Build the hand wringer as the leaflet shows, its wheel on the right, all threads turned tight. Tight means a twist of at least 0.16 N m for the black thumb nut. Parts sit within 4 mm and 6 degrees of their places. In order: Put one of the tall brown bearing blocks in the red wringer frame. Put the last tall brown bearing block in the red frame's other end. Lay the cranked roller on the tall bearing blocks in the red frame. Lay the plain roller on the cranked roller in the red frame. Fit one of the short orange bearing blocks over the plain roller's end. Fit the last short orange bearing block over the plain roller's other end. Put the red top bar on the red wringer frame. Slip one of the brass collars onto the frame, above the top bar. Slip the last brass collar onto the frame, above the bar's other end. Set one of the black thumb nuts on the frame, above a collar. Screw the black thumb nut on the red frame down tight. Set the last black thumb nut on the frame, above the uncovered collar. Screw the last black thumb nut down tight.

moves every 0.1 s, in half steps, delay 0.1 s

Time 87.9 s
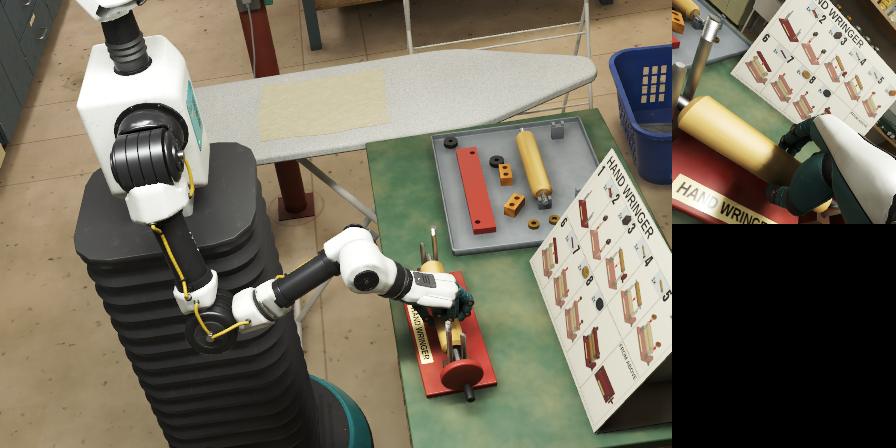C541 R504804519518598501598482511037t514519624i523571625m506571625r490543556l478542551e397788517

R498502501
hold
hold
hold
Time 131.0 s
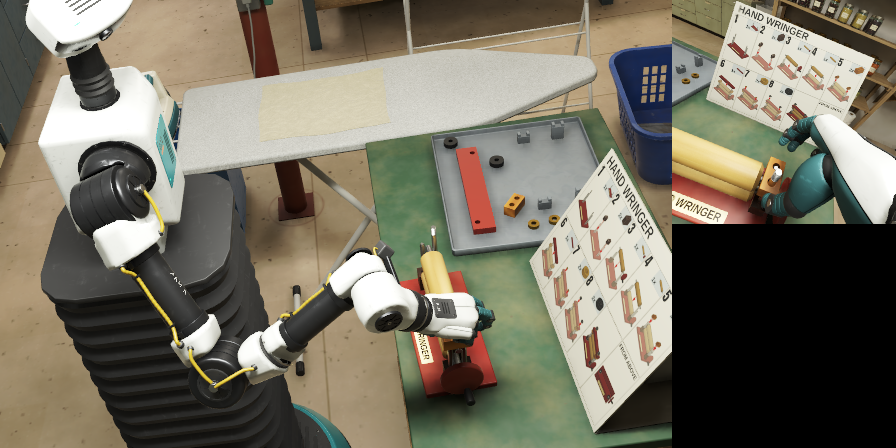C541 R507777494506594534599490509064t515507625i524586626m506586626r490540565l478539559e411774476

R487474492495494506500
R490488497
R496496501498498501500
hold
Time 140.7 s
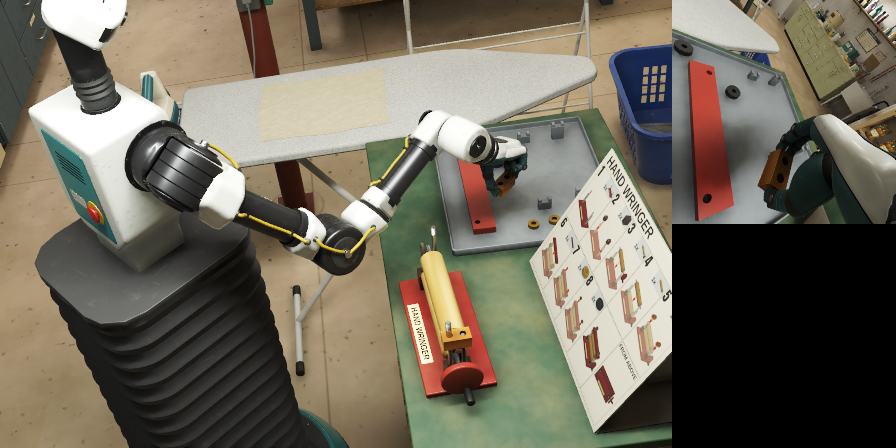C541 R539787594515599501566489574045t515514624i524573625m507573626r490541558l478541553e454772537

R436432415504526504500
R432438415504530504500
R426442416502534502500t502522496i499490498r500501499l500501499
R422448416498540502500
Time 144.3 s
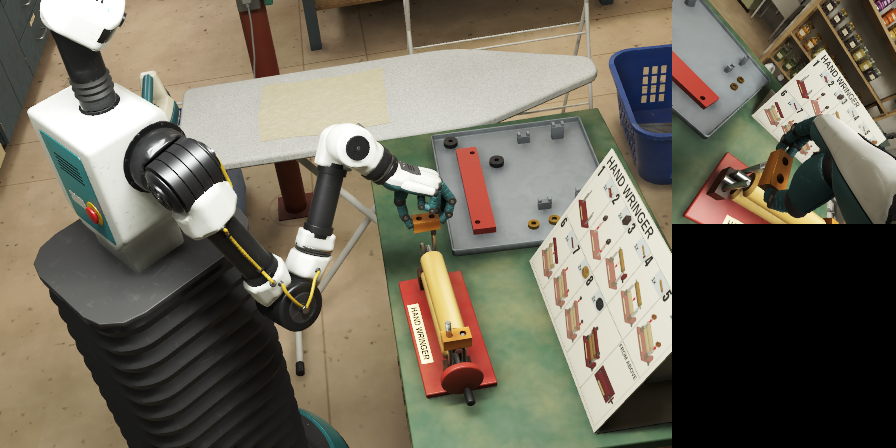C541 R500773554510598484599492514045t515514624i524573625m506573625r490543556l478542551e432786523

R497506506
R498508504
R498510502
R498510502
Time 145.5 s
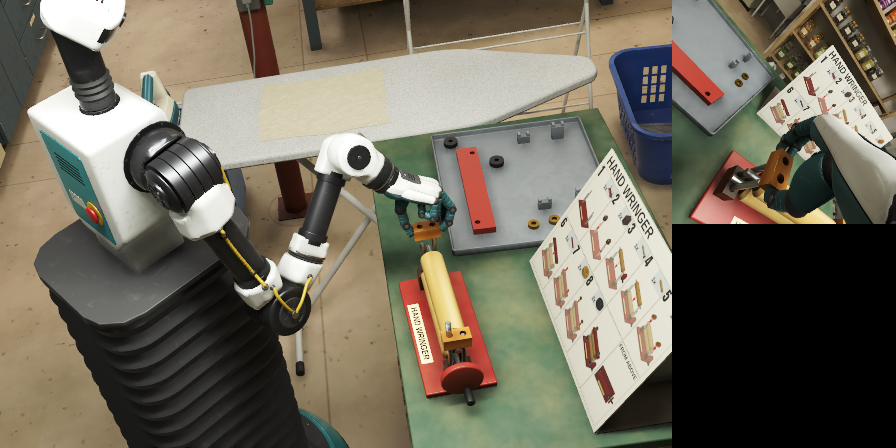C541 R500779555511598484599492514045t515514624i524573625m506573625r490543556l478542551e427787522

R498494502
hold
hold
hold
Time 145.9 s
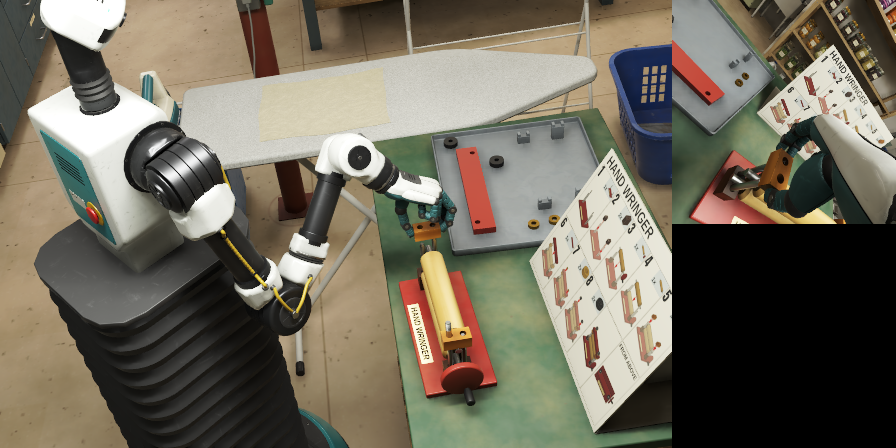C541 R500779555510598484599492514045t515514624i524573625m506573625r490543556l478542551e427787522

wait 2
R498494504
R498490504
R498486502
R500488502500498500500
R500492502
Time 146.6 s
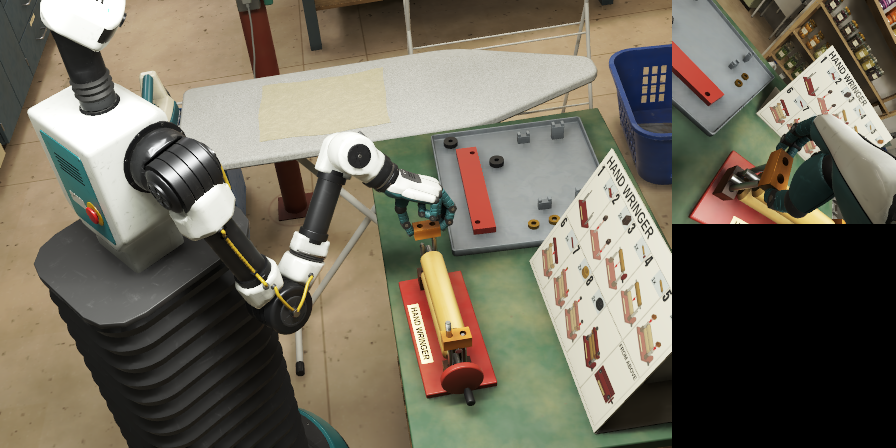C541 R500777555510598484599492514045t515513624i523573625m506573625r490543556l478542551e429787523

R498500502
R498504502
R498506502
R498506504
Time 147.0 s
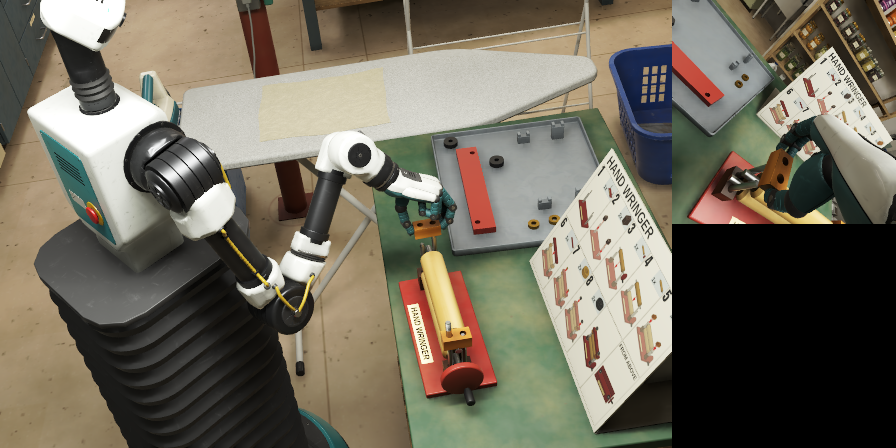C541 R500778555510598484599492515045t515513624i523573625m506573625r490543556l478542551e428787522

R498506504
R498506502
R498504502
hold
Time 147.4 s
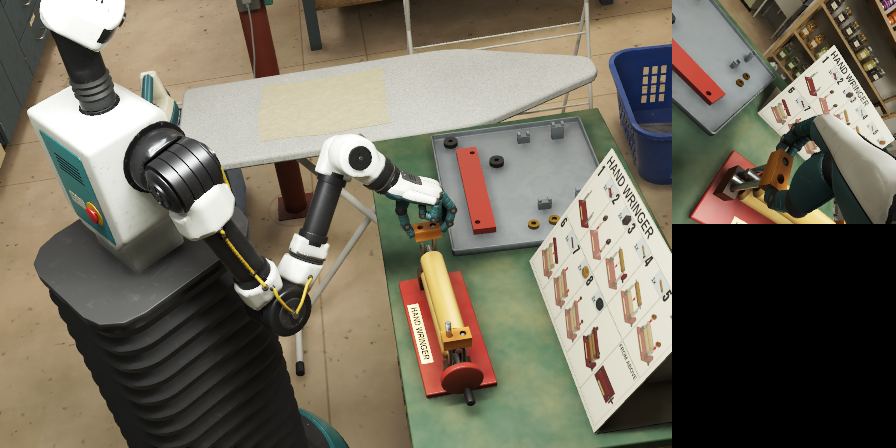C541 R500779555510598484599492515045t515513624i523573625m506573625r490543556l478542551e427787522

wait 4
R498498502
Rt502522497
hold
hold
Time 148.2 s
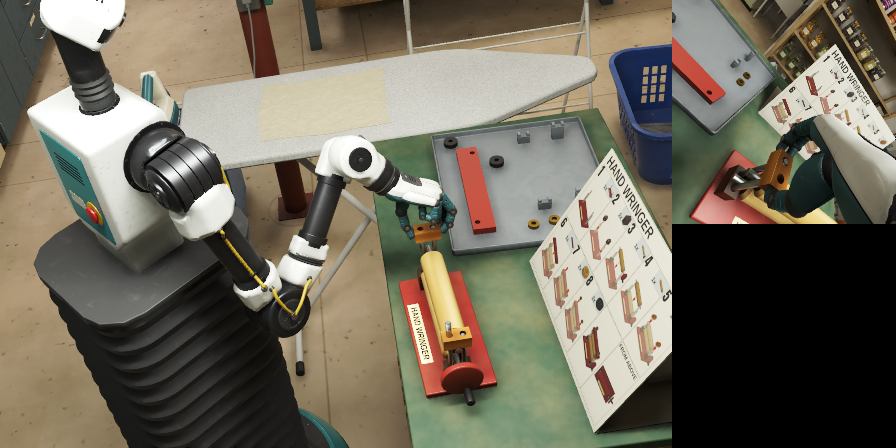C541 R500780555510598484599492515045t515513624i523573625m506573625r490543556l478542551e427787521

R498504502
R498514502
R498524502
R498528502
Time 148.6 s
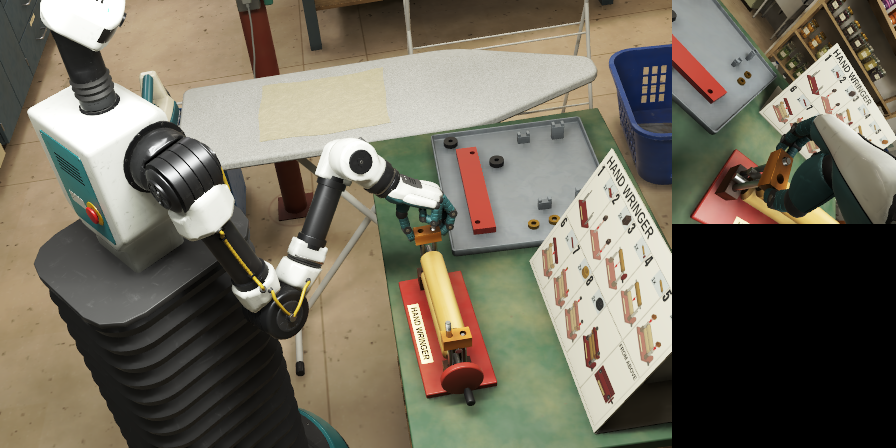C541 R500783555510598484599492515045t515513625i523573625m506573625r490543556l478542551e425788520

R498526502
R496522502
R496516502
R498510502
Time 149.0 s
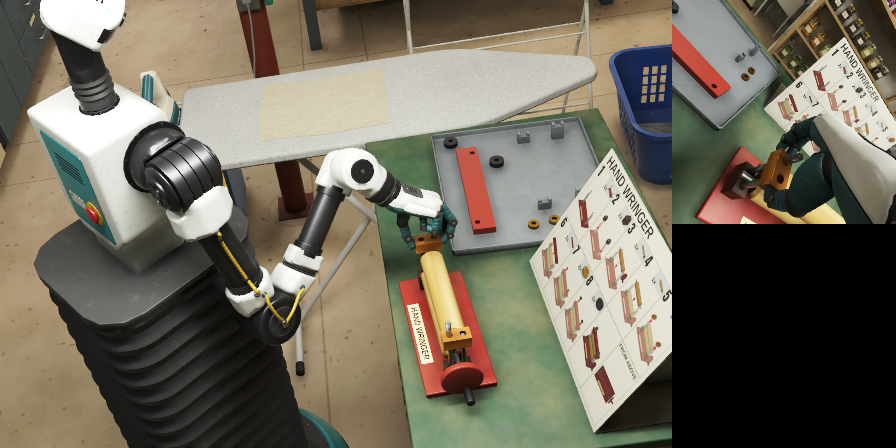C541 R500787555510598484599492515045t515514625i523573625m506573625r490543556l478542551e422789518

R498504502
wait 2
Rt501517498i500493499m500491497
Rt500506500i500498500m500497500
Rt500499500i500501500m500501500
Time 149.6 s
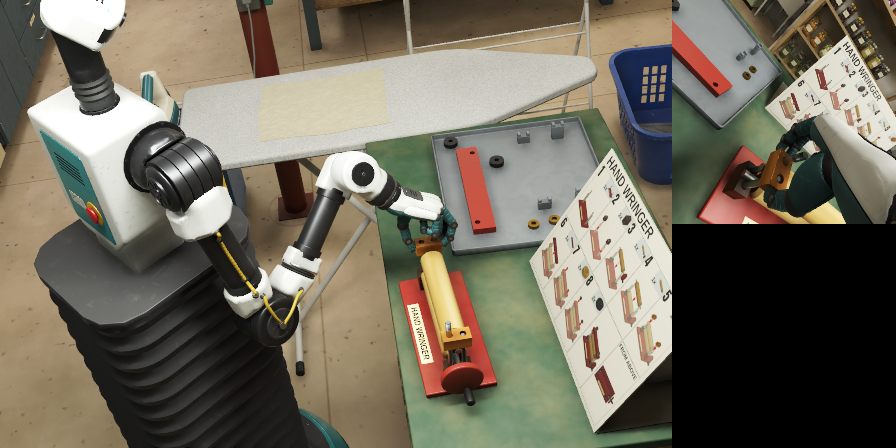C541 R500788555510598484599492515046t515513625i524574626m506574626r490543556l478542551e422789518

Rt500497500i500503500m500503500
Rt500495500i500505500m500505500
Rt500492500i500512500m500512500r500498504l501498503
Rt500497500i500509500m500510500r500499504l500499503
Rm500506500r500498507l500499504
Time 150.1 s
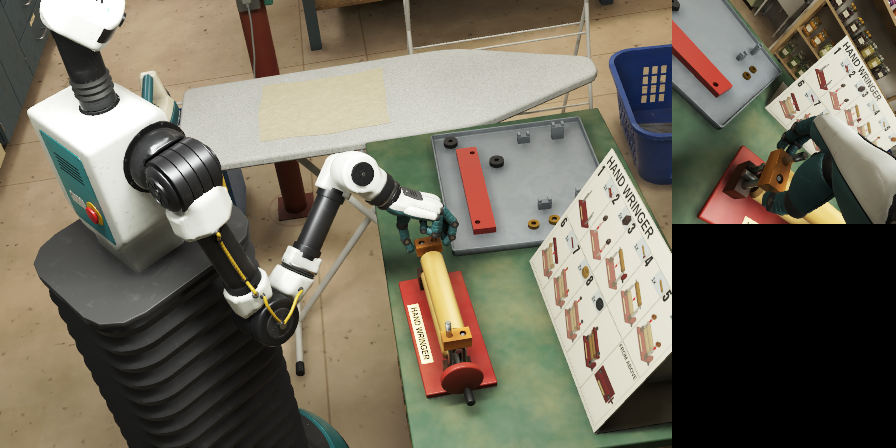C541 R500788555510598484599492515057t515508625i524580626m506580626r490542556l478542552e422789518

R498494502t500502500l500499502
R498474502r500500504l501498504
R501452506500502500500t500501500r500500502
R511442527502504502500r500500502l501499503
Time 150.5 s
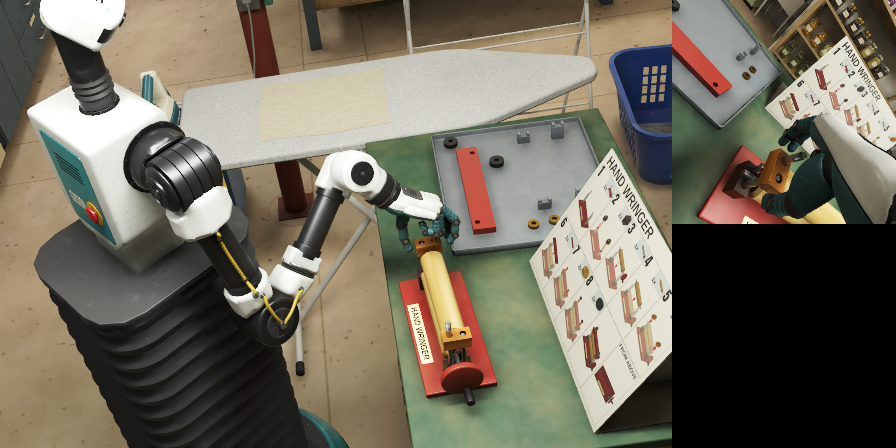C541 R500786555510598484599492515063t515508625i524586626m506586626r490541564l478539557e424788520

R523452555502508504500r500500502
R536494584504510504500l500500502
R544536601503512506500r500500501
R545564607503512506500
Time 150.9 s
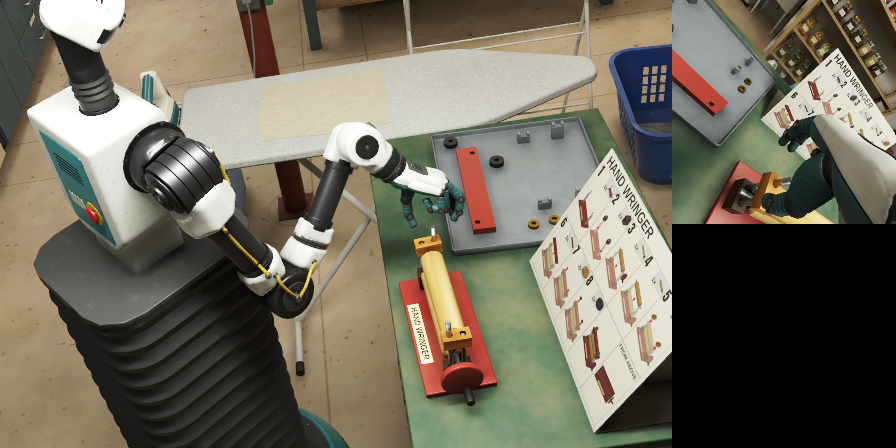C541 R505781566507599485599495509063t515508625i524586626m506586626r490541566l478539559e428785540

R545568607506514505500
R545568607508512503500
R547562611508508503500l501500500
R546550615510504501500
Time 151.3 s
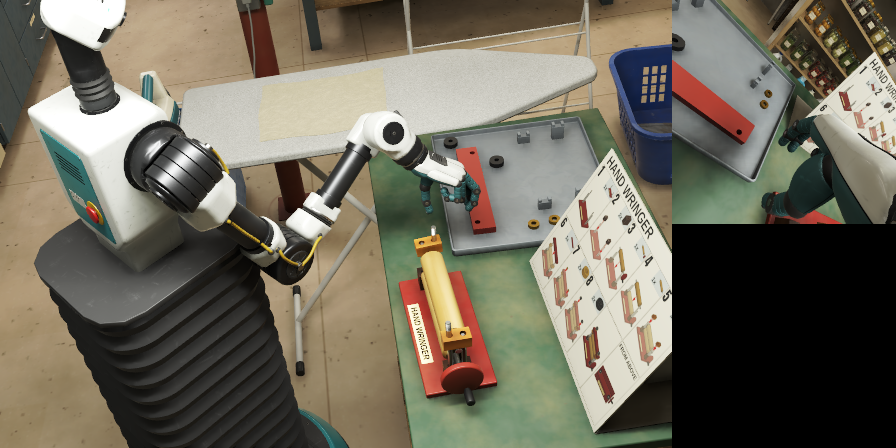C541 R515794588501599488600499501063t515508625i524586626m506586626r490540566l478539560e431780555

R546540619512502501500
R546528621512498501500
R544522619512496499500
R536524602512494499500
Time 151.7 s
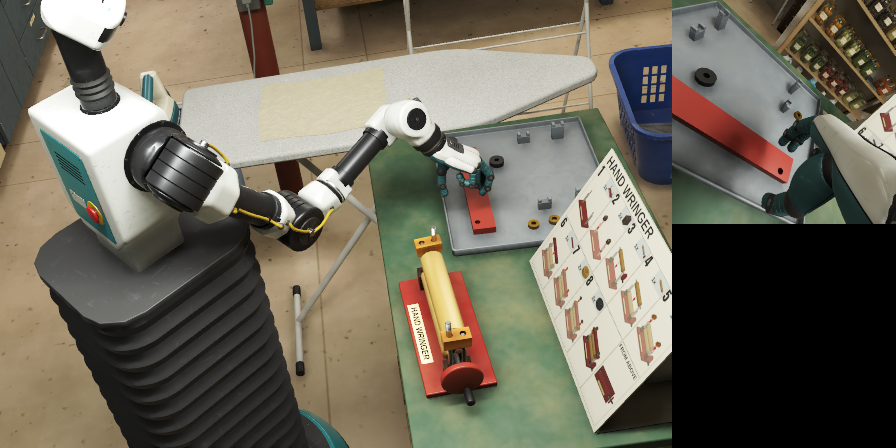C541 R523801609499600493600501500063t515508625i524586626m506586626r490540566l479539560e436772565

R526534577510496499500
R516538544508498499500
R508536521
R501522506
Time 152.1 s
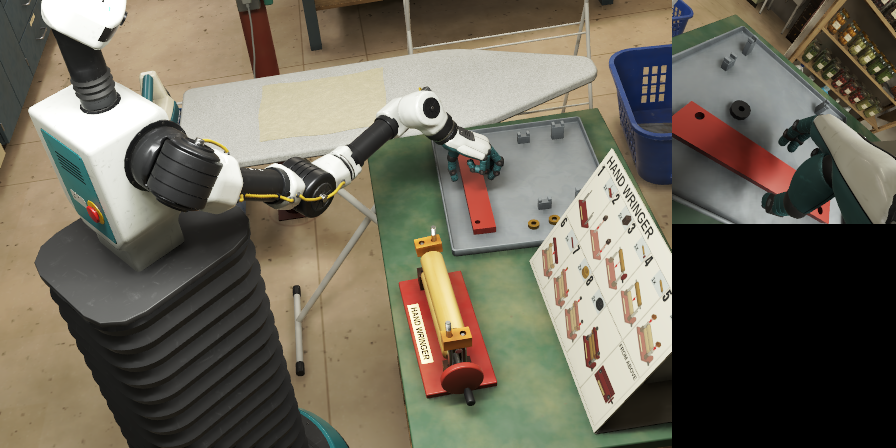C541 R529808625499600499600501503063t515508625i524586626m506586626r490540566l479539560e443761573

hold
hold
hold
hold
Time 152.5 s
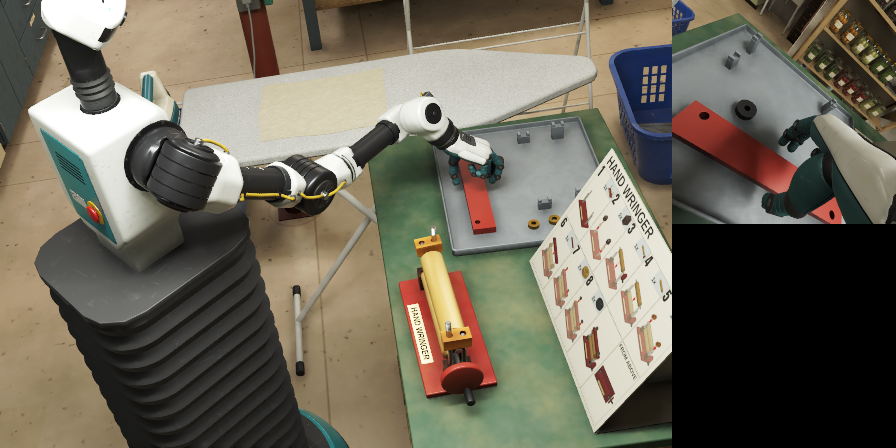C541 R530811626500600500600500503063t515508625i524586626m506586626r490540566l479539560e443760574

hold
R498496496
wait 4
R498500502
R498504502
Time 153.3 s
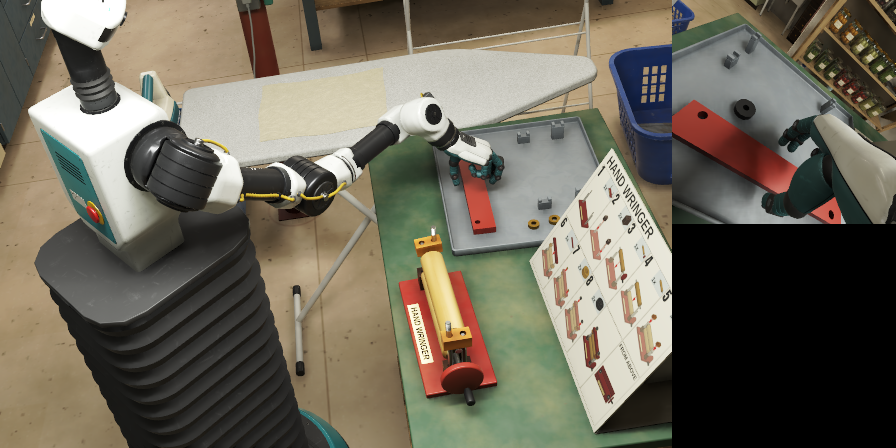C541 R530811626500600500600500503063t515508625i524586626m506586626r490540566l479539560e443761573

R498506502498498498500
R496506500
R496508500
R496508500
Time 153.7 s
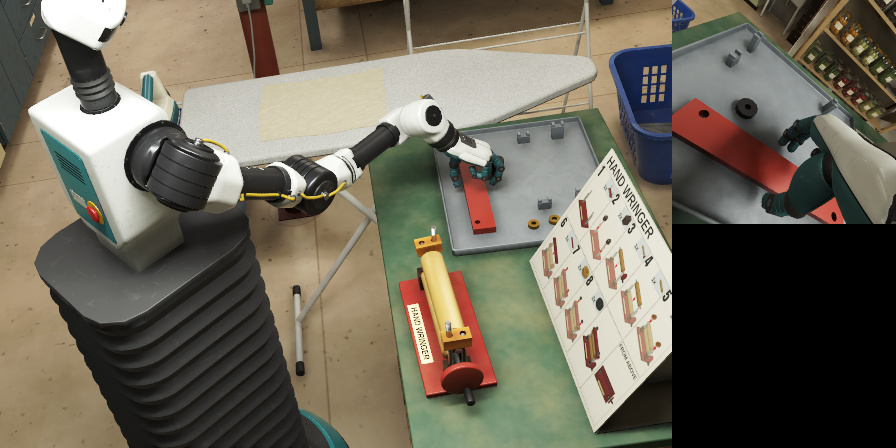C541 R530813626500600500600500504063t515508625i524586626m506586626r490540566l479539560e443761573

R498508500
R498506500
R498508500
R496506500
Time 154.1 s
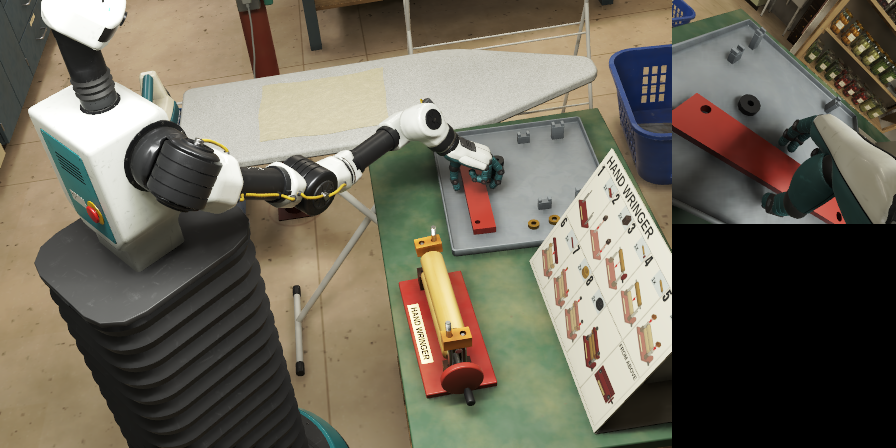C541 R530815626500600500600500504063t515508625i524586626m506586626r490540566l479539560e443760573

hold
hold
R498496500
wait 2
Rt500504500i500495500m500495500
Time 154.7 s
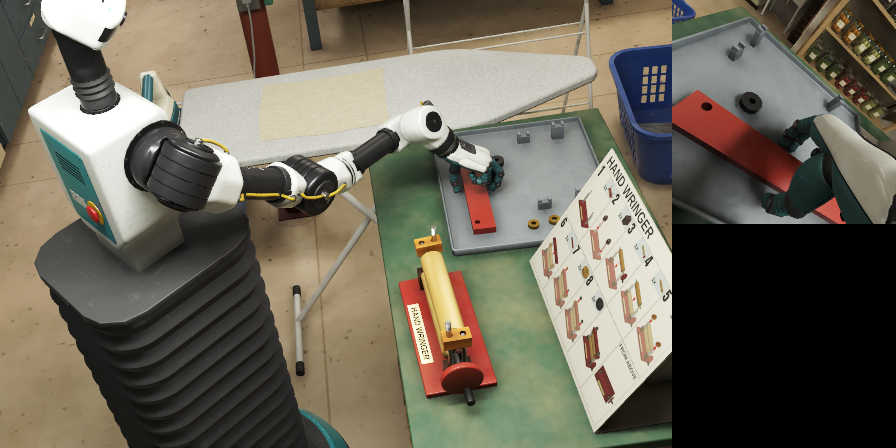C541 R530816626500600500600500504063t515508625i524586626m506586626r490540566l479539560e444760573

hold
Ri500495500m500495500
Rt500504500i500495500m500494500
Rt500504500i500495500m500494500
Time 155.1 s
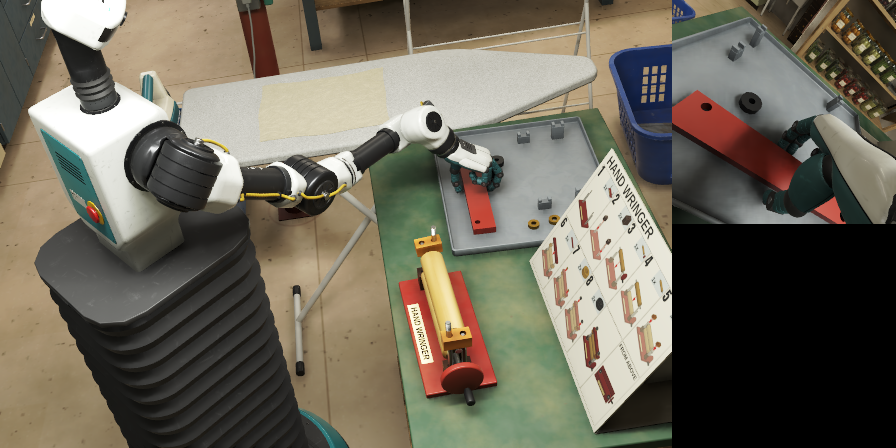C541 R530816626500600500600500504053t515512625i524580626m506580626r490540566l479539560e444760573

Ri500495500m500494500
Rt500504500i500495500m500499500
Rt500504500i500499500
Rt500501500i500499500m500498499
Rt500511498i499494499m500493498r500500498l500501499
Rt501522496i499488498m500488497r500500497l501500497
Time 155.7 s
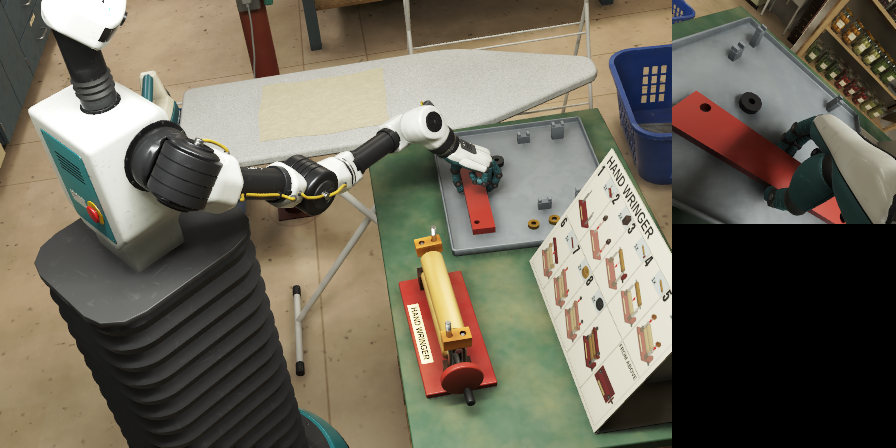C541 R530816626500600500600500504045t515516625i524576626m506576625r490540566l479539560e444760573

Rt502529493i498484497m500485496
R496484500r500500497l501500497
R496462500t502530492i498484496m500484495r500500497l501500497
R497432494502498500500
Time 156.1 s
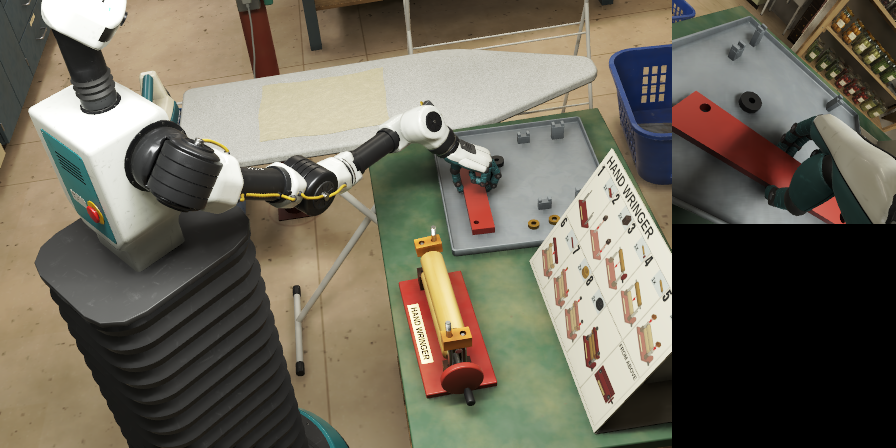C541 R529816626500600499600500504042t515517625i523574626m506574625r490540563l479539556e443761573

R494404481502496502500r500500497l500500498
R488394461499492506500
R482400442497488510500m499485495r500501497l500500498
R481418434497486512500
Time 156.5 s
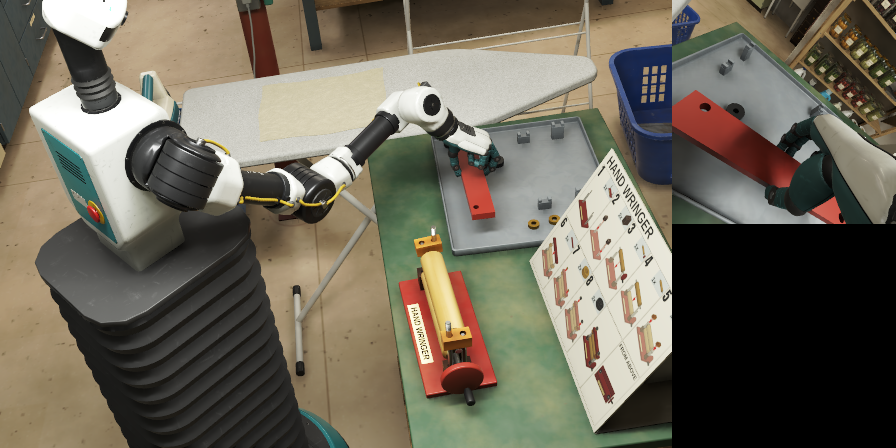C541 R528797619497600500600503508042t515517625i523574625m507574625r490540559l479539554e442765570

R482440438497486512500
R486460456497490508500t503530492r500501498l500501499
R492478479498494504500
R494488495498498502500
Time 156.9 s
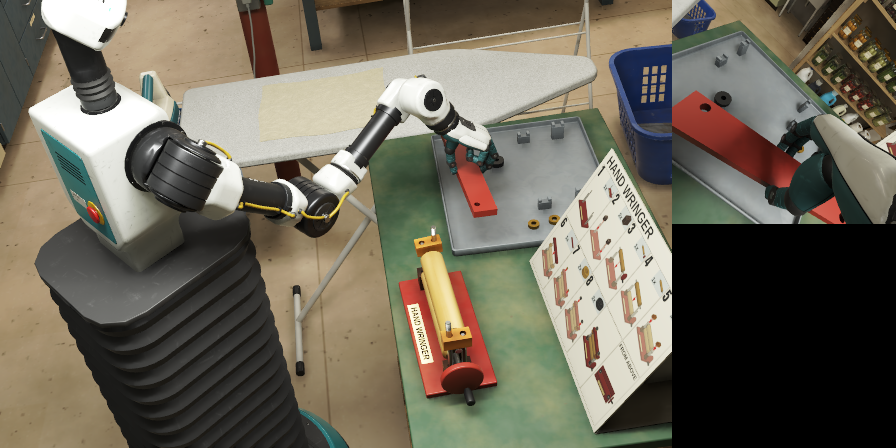C541 R525789610491600497598509516042t515517625i523574625m506574625r490542557l479540552e443767565

Rr500501499l500501499
hold
B500500499
B500500491
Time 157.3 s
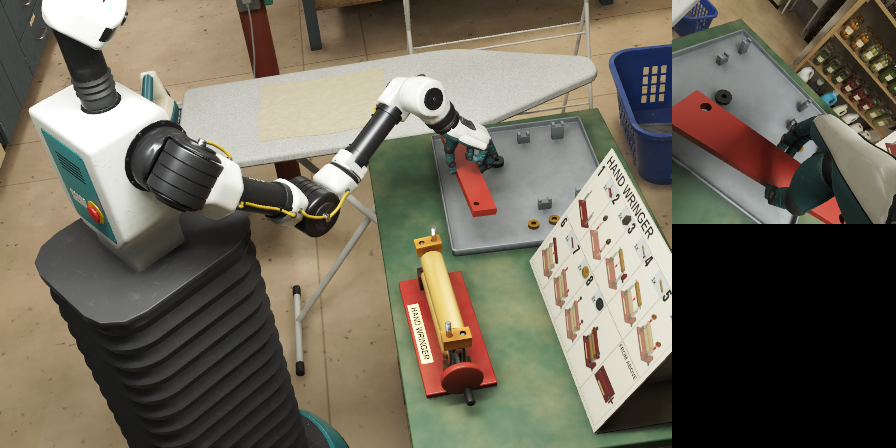C541 R525789610491600497598510516042t515517625i523574625m506574625r490542556l478541551e444767565

B501500475
B501501457
B502501443
B502501435
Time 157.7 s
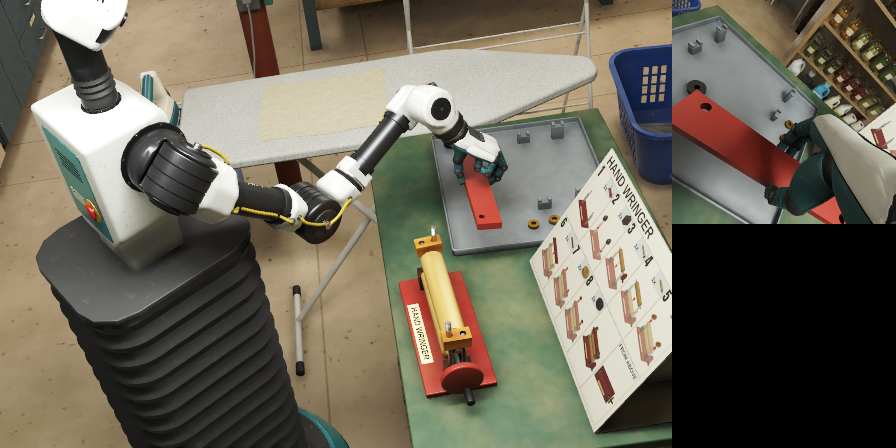C541 R530789597491600498599510507042t515517625i523574625m506574625r490542556l478541551e444767561

B502501431
B502501434
B502501443
B501500457
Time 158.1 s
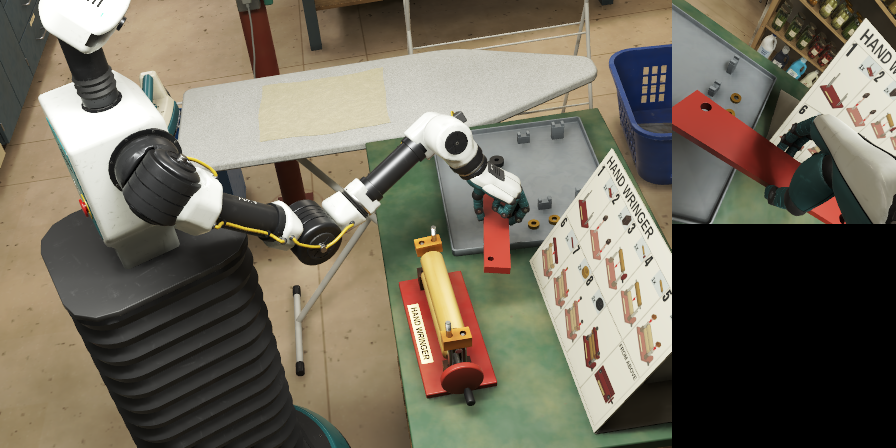C541 R535789563490600500599510486042t515517625i523574625m506574625r490542556l478541551e444767544

B501500474
hold
hold
hold
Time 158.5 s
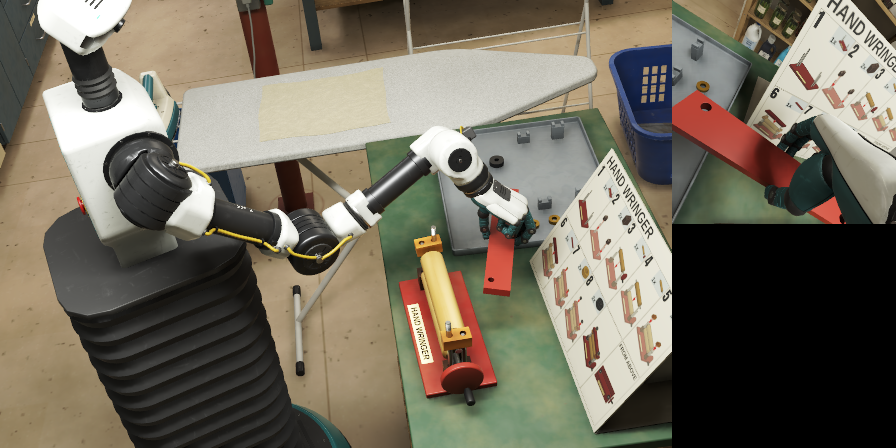C541 R536789556490600500598510481042t515517625i523574625m506574625r490542556l478541551e444767541

hold
hold
hold
R486484487500496498500
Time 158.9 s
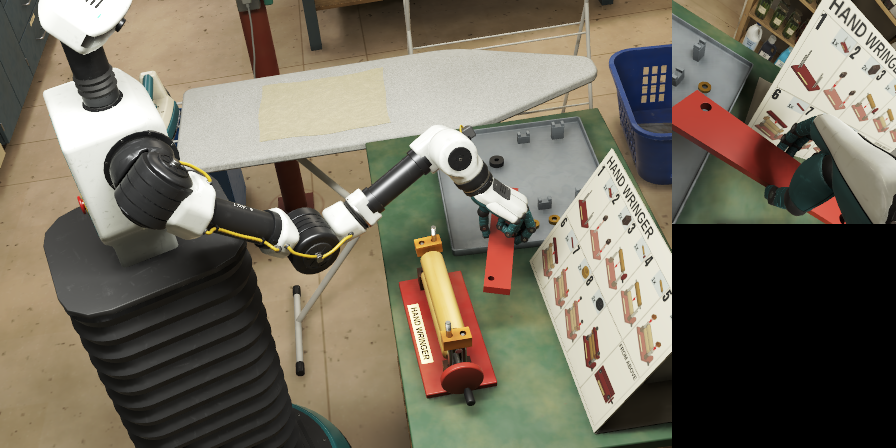C541 R536789556490600500598510481042t515517625i523574625m506574625r490542556l478541551e444767541

R475474473499490496500
R459464452499484494500
R450456440501480494500
R443444430501478494500
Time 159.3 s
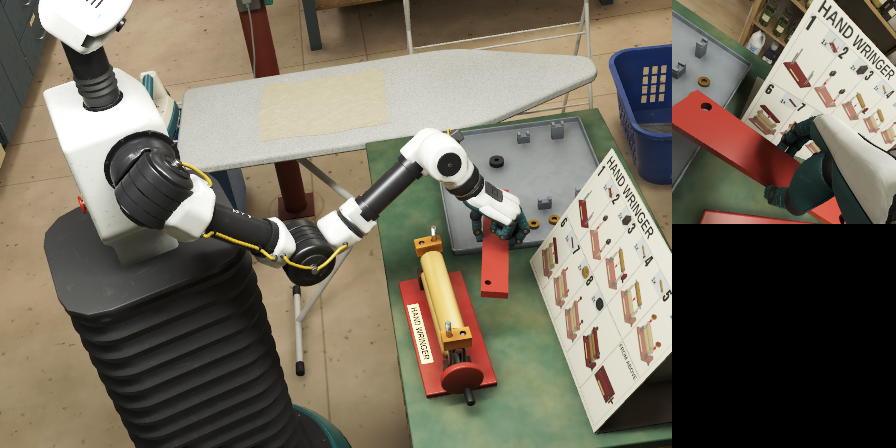C541 R530784548494600499599506491042t516517625i523574625m506574625r490542556l478541551e440773534

R441436428501476494500t501530492i499485497r499501500l500501500
R439432429499478494500
R438434431499480496500
R443450438501482498500
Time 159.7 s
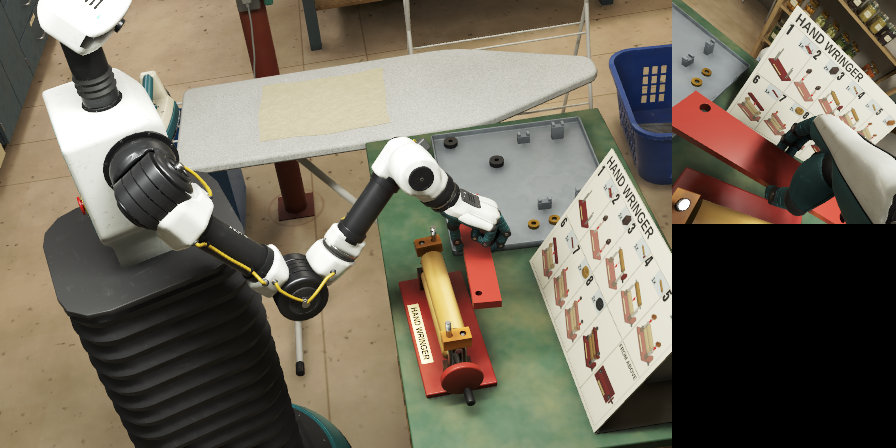C541 R518773533499600498600501506042t515517625i524574626m506574625r490543556l478542551e438777517

R452470448501484498500
R467496467
R482510484500494500500
R491512498
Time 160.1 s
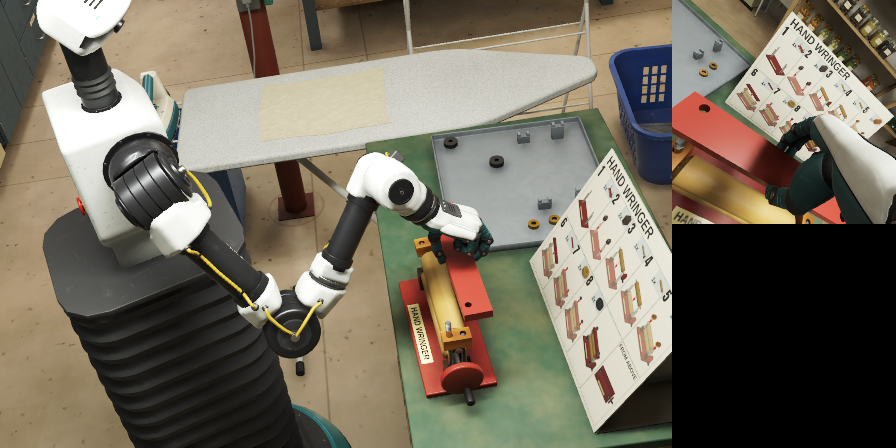C541 R512771525500600499599500513042t515517625i524574626m506574625r490543556l478542551e435778500

hold
hold
hold
hold
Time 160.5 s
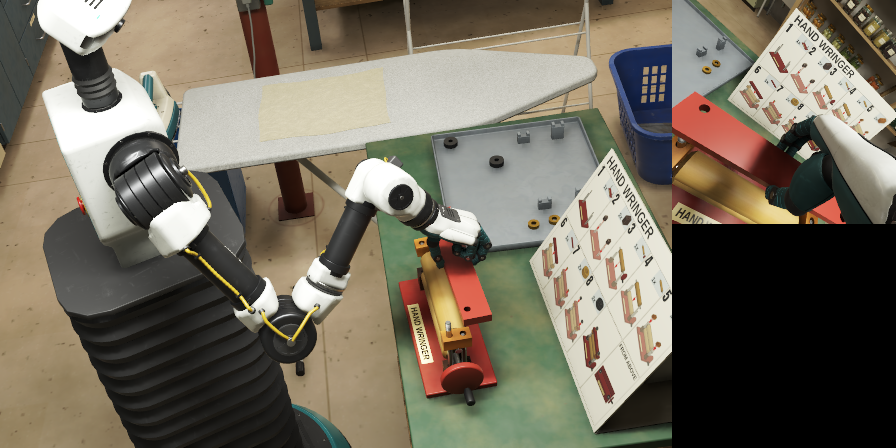C541 R512773526500600499599500514042t515517625i524574626m506574625r490543556l478542551e434778499

R496494499
R490494500
R486494501500502500500
R484494502
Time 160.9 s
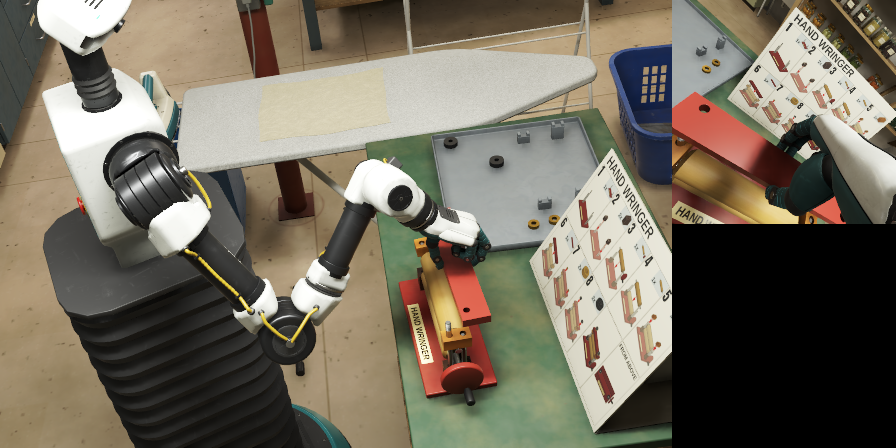C541 R511773525500600499599500514042t515517625i524574626m506574625r490543556l478542551e433778498

R486494501
R485494499
R485494499
R484496500500502498500t503530492
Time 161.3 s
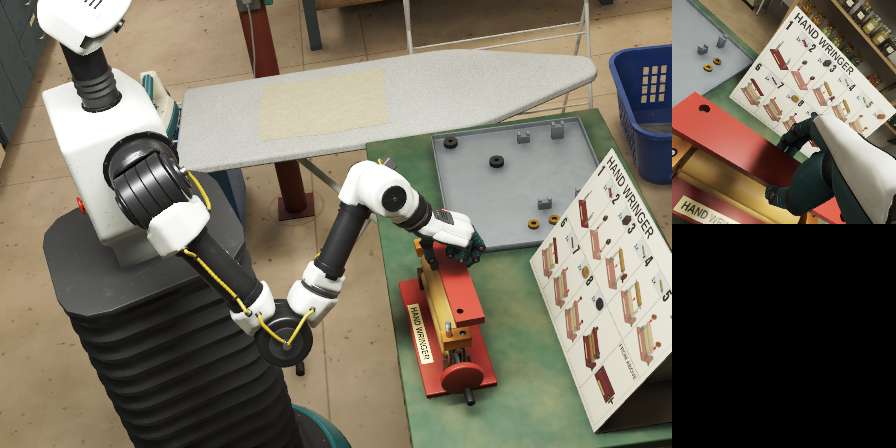C541 R508773525500600499599500513042t515517625i524574626m506574625r490543556l478542551e432779497

R484496502
R484494502
R486494501
R486494501
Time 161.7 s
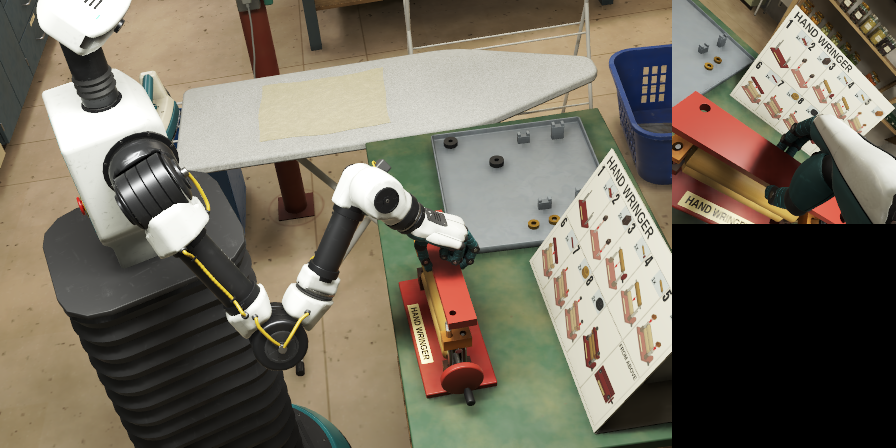C541 R506773525501600499599500512042t515517625i524574626m506574625r490543556l478542551e429780496

R488498501
R490500500
R492504502500502500500
R494504501
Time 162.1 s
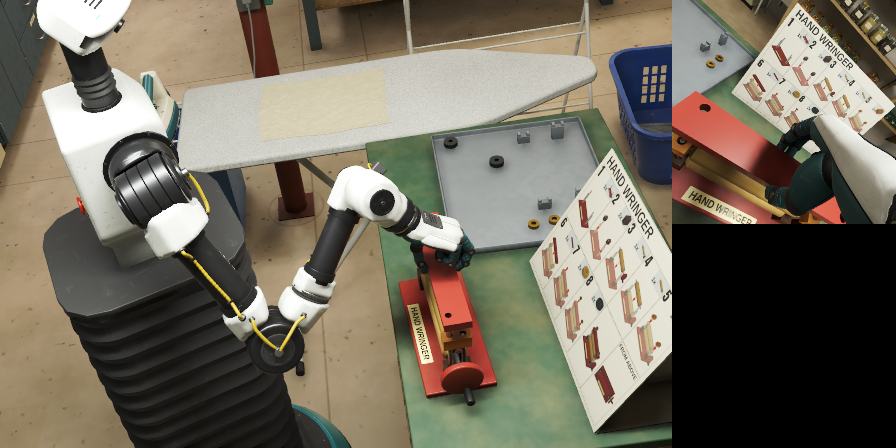C541 R504774524500600499599500512042t515517625i524574626m506574625r490543556l478542551e428780496

R497506503
R499506502
R499506502
R498506500
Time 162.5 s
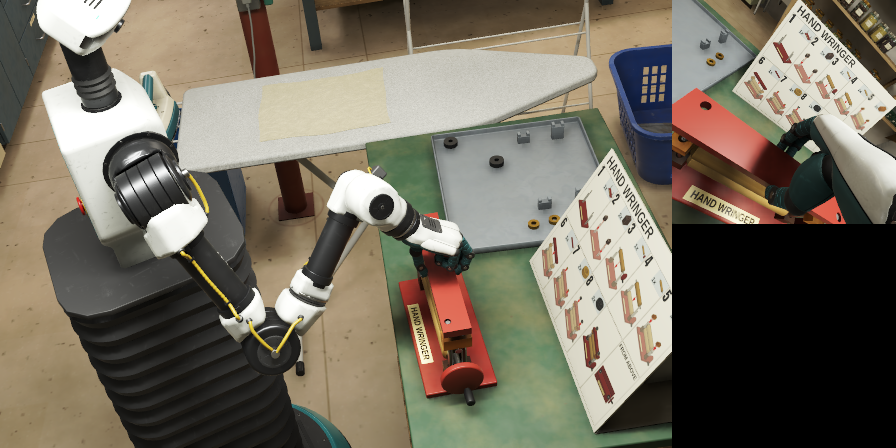C541 R504777525500600499599500511042t515517625i524574626m506574626r490543556l478542551e426781496

R498506500
R499506502
R497506503
R497506503
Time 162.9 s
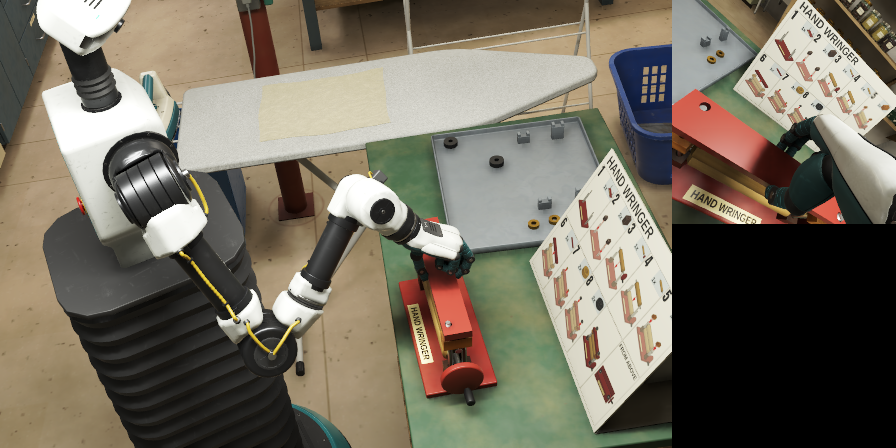C541 R504779525500600499599500511042t515517625i524574626m506574626r490543556l478542551e424782495

R498504500
hold
hold
hold
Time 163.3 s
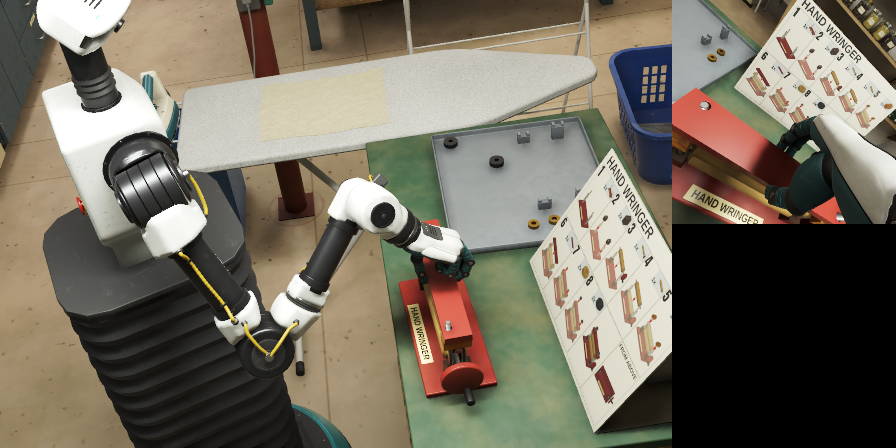C541 R504781525500600499599500511042t515517625i524574626m507574626r490543556l478542551e423782495

R496500501
R496508501
R498510500
R498508500
Rt504530492
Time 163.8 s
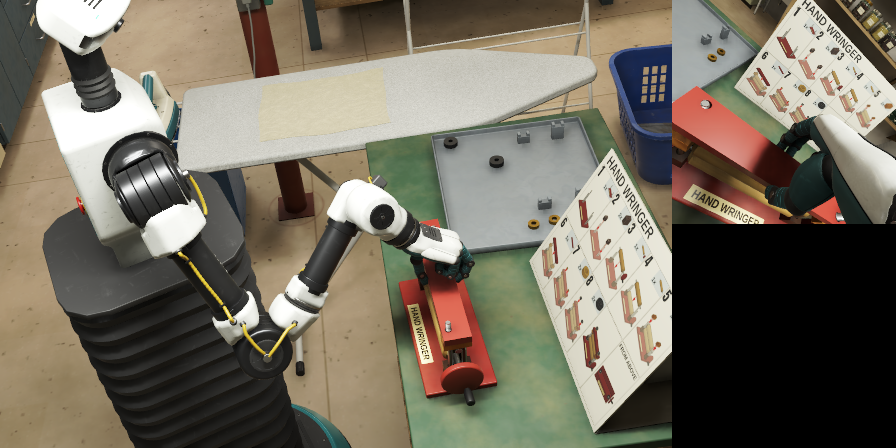C541 R504781525501600499599499511042t515517624i524574626m507574626r490543556l478542551e423782495

R498508500499500502500
hold
hold
R498500500
R498492500498500500500
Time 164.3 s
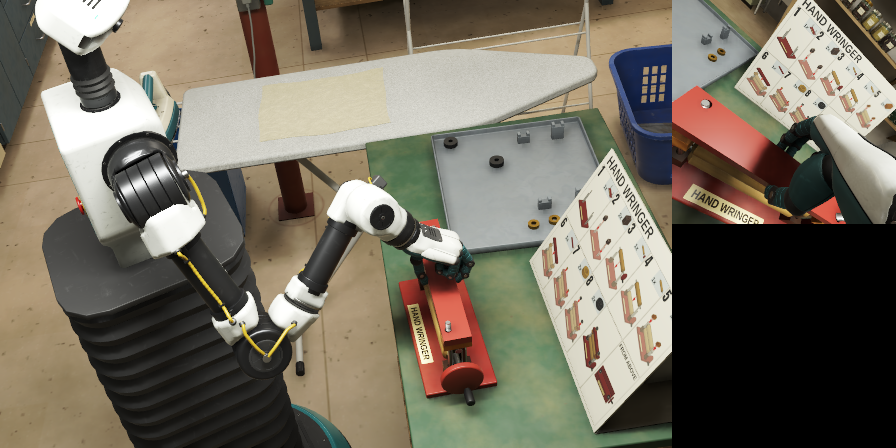C541 R504781525501600499599499512042t516517625i524574625m507574625r490543556l478542551e423782494

R498488500
R498484500498500500500
hold
hold
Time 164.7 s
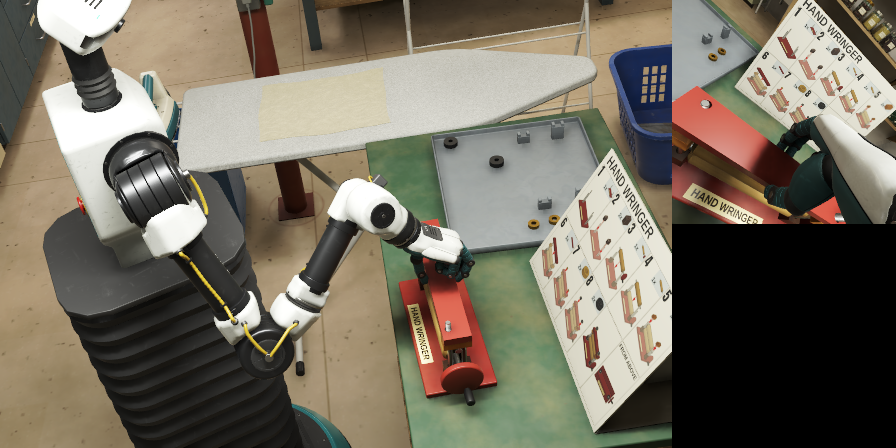C541 R504780524500600499599500512042t516517625i524574626m507574625r490543556l478542551e424782495

hold
R498486500498500500500
R499482502496500499500
R499480502496498499500
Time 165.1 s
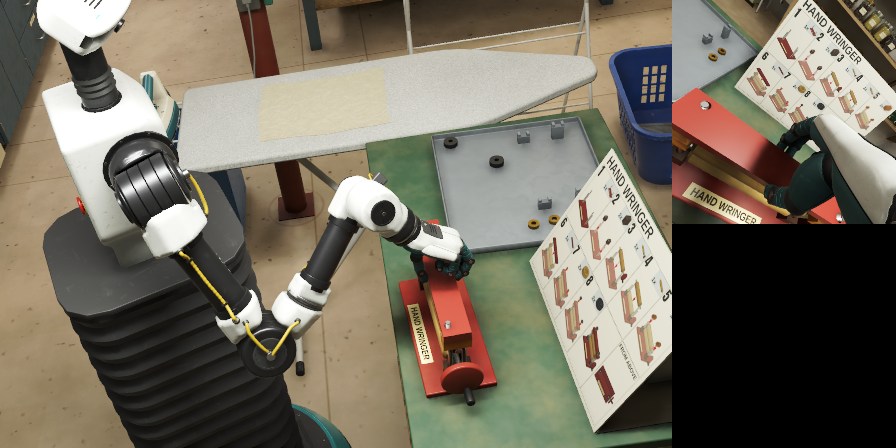C541 R504779524500600497599500513042t516517625i524574626m507574625r490543556l478542551e425782496

R497482503496498499500
hold
hold
Rt501530492i499484496m499485496
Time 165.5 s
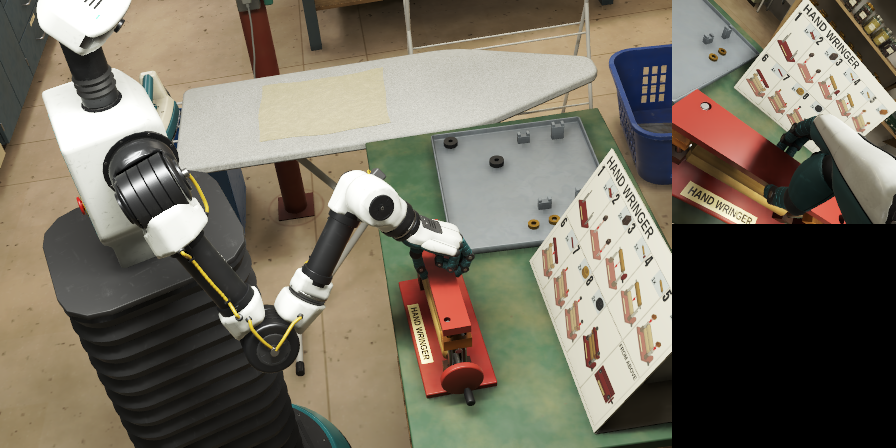C541 R504778524500600496599500514042t517517625i524574626m507574625r490543556l478542551e425782498

hold
hold
R498492500502500500500
R498492500506500501500
hold
